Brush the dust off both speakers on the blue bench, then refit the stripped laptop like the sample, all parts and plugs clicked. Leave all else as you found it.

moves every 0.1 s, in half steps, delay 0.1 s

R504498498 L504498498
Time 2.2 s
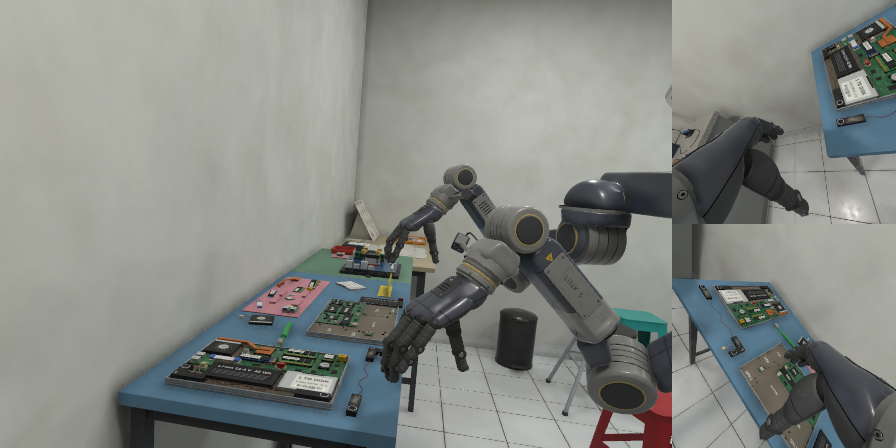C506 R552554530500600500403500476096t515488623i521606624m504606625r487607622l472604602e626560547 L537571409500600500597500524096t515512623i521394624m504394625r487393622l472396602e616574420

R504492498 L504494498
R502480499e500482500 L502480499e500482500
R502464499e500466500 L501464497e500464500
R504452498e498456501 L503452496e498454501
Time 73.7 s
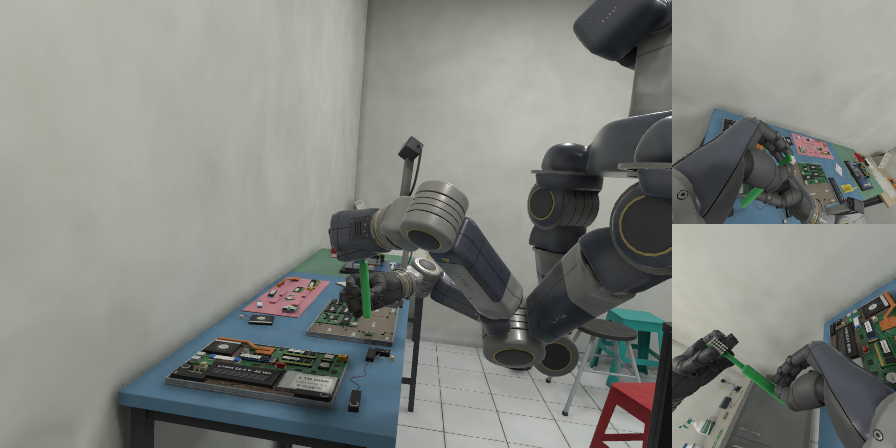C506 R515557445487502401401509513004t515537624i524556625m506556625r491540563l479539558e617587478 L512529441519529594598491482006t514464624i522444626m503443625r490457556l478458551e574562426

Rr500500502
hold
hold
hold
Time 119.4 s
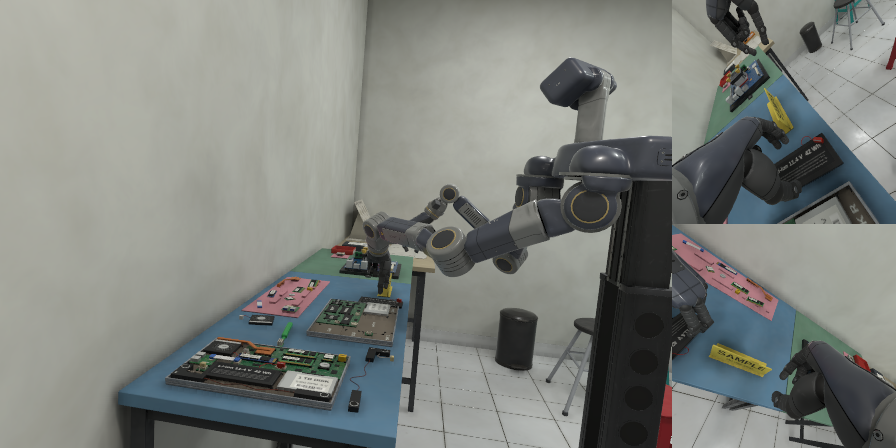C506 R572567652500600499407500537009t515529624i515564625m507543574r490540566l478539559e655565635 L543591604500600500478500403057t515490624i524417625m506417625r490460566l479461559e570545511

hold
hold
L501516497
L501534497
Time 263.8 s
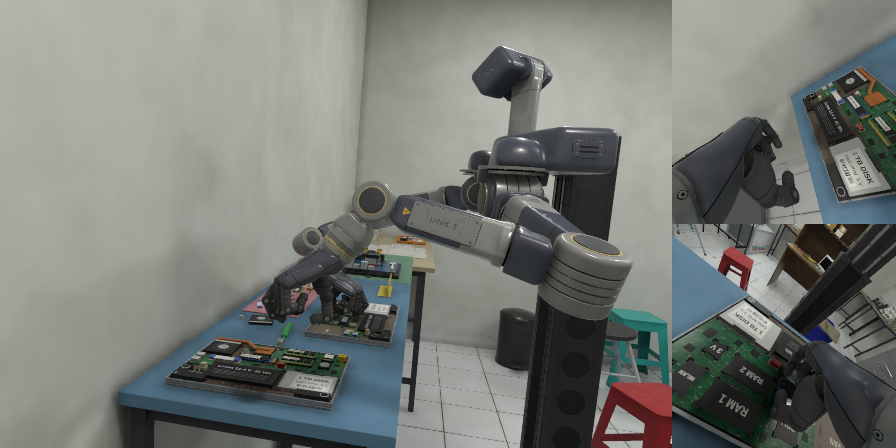C506 R515601555504600503598496483013t517527607i518565608m506544565r490541558l478541552e539532604 L488567431500600500600500502023t516480607i516427608m507456574r490460566l479461559e583531397

Rt500500499m500500506r500499506
R503496501m500500505l501498503
R503480501m500500504r500500504l501499503
R503464501r500500502l501499503
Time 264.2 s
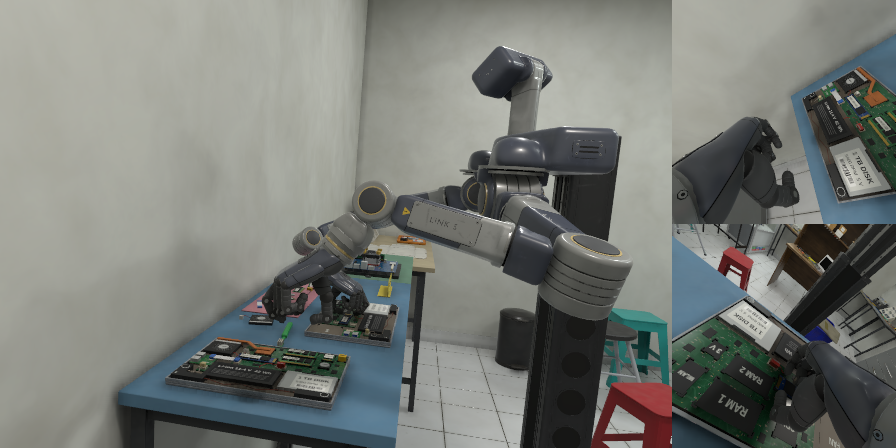C506 R515601555504600503598496483014t518526606i518567608m506544572r490540564l478539556e539532604 L488567431500600500600500502023t516480607i516427608m507456574r490460566l479461559e583532397

R503458501r500500502e496476506
R501460502l500500502e496474504
R501474502
R501490502
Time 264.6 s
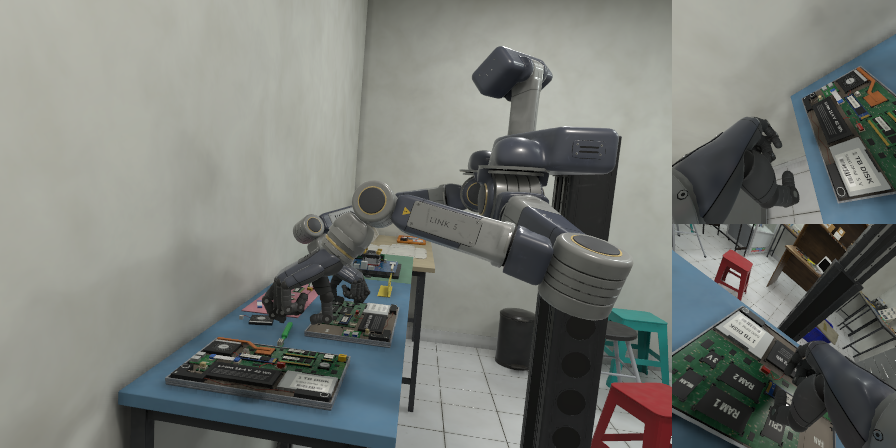C506 R515592555504600503598497483014t518526606i518567608m506544574r490540566l479539559e538527605 L488567431500600500600500502023t516480607i516427608m507456574r490460566l479461559e583532397

hold
R504498503
hold
hold
hold
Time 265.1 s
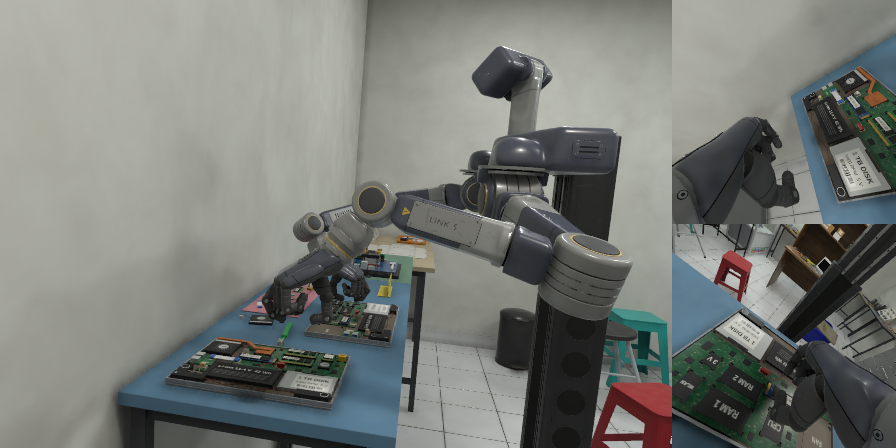C506 R515592555504600503598496483014t518526606i518567608m506544574r490540566l478539559e538527606 L488567431500600500600500502023t516480607i516427608m507456574r490460566l479461559e583532397

Lt501501504i500497505
Lt501509513i498487514
Lt501521517i499475516
Lt500528512i500473509
Lt500522504
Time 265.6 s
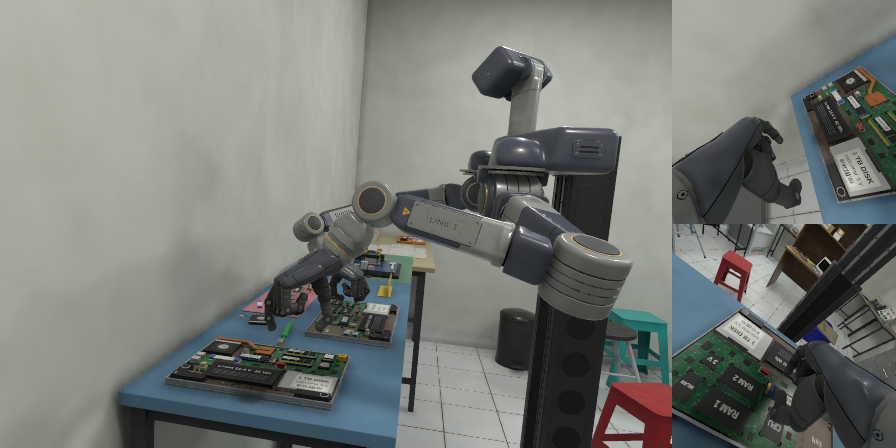C506 R515592555504600503598496483014t518526606i518567608m506544574r490540566l478539559e538527606 L488567431500600500600500502048t518494623i514406625m507456574r490460566l479461559e583532397

Lt498511499
Lt498505499
hold
hold
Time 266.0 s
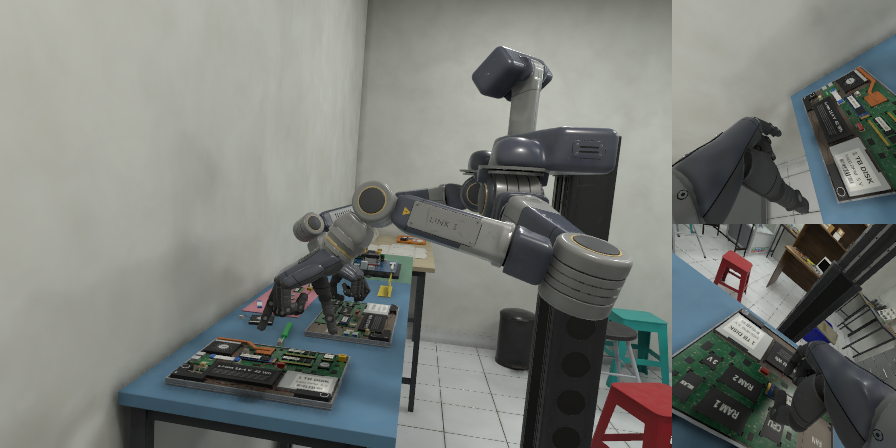C506 R515592555504600503598496483014t518526606i518567608m506544574r490540566l478539559e538527606 L488567431500600500600500502072t515512623i516395624m507456574r490460566l479461559e583532397

R505494520501522502500 L489506539t499496501i499510501
R507488541502544504500 L474514581t500487501i500517501
R509484558499558503500e556500579 L463518608t500486501i500515501
R512482563499566503500e567498583 L459522619500498500500t500488500i500513500
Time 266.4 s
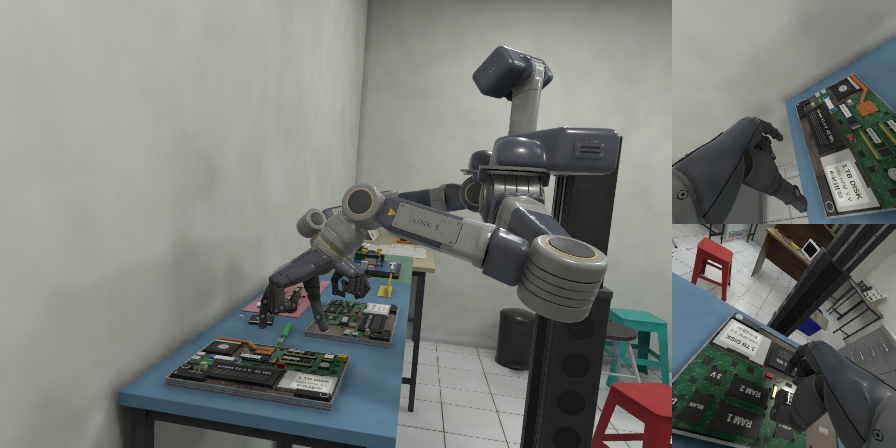C506 R515590560503600503592498462014t517527606i518567608m506544574r490540566l478539559e542527612 L484569442500600500600500502058t515505624i515408625m507456574r490460566l479461559e576533398

R514482563502568504500e573500578 L458522622i500513500
R513482561504568503500e577502569 L459522619i500512500
R513480561501568502500e583500563 L460522616t500498498i500512500
R513482561501568502500e590496558 L459522619t500489500i500512500
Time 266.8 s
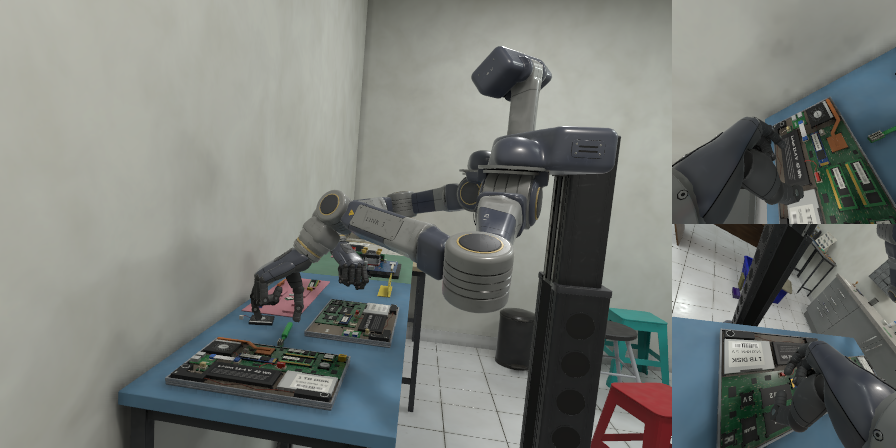C506 R517586574503600503561501420014t517527606i518567608m506544574r490540566l478539559e558527630 L473575469501600500600499503041t515496624i515423625m507456574r490460566l479461559e551534406

R514482563501566502500 L459522619t500487500i500512500
R512482563501566502500 L459522619t500488500i500505500
R511482562501568502500e592496532 L458522620t500489500i500504500e423502600
R512482559501568502500e591490526 L458522620499498503500t500490500i500502500e431496607
